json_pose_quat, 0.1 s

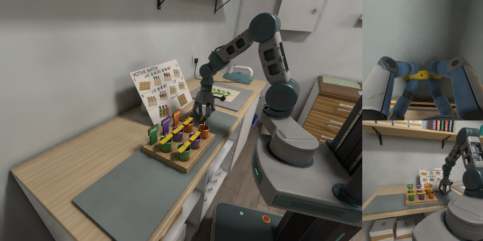R 412 -293 31, 0 0 -100, 87 49 0, 23, tips 0 -21 156, 23 0 157, 0 21 157, -22 0 156. Camera 357 580 520, 17 -84 -52, -97 -23 5
{"arm": {"position": [0.412, -0.293, 0.031], "rotation": [0.000, 0.504, 0.864, 0.001], "gripper": 0.023, "thumb": [0.000, -0.021, 0.156], "index": [0.023, 0.000, 0.157], "middle": [0.000, 0.021, 0.157], "ring": [-0.022, 0.000, 0.156]}}

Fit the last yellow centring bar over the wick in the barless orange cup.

{"arm": {"gripper": 0.007, "thumb": [0.000, -0.013, 0.153], "index": [0.009, 0.000, 0.151], "middle": [0.000, 0.006, 0.150], "ring": [-0.011, 0.000, 0.152]}}
